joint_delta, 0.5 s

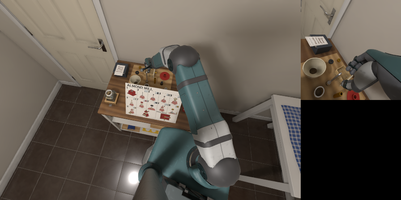R joints -42 65 80 -3 6, 552 463 1100, -3 6 -100, 80 60 1, 26, tips 15 27 124, 24 67 125, 7 67 125. Torso joints 980. Base. Head 24 66. Camera -5 197 1909, 37 16 -91, 40 -92 0

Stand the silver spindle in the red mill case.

R499608344551445500t500500500i500500499m500500500 B500500500
